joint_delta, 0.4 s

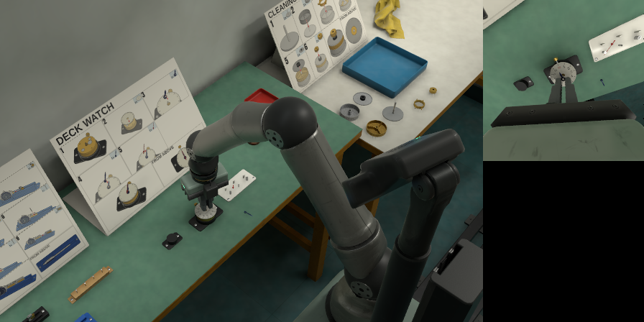R joints -10 30 -10 112 8 39 16, 516 22 922, 0 0 -100, -33 -94 0, 7. Torso joints 538. Camera -234 702 2218, 45 -49 -74, -74 -67 0

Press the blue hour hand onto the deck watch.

R501507501502503492502493
